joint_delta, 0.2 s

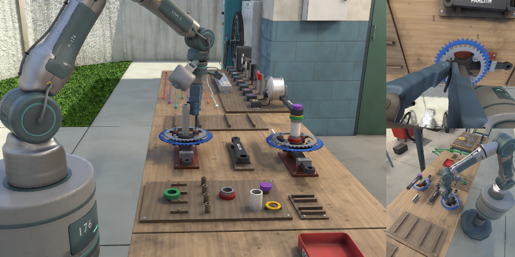R joints -55 29 96 4 57 -130, 340 459 130, -6 0 -100, 4 -100 0, 4. Torso joints 159. Base. Camera 680 -838 513, -24 92 -32, 97 26 0

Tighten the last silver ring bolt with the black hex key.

R500496503497495487496
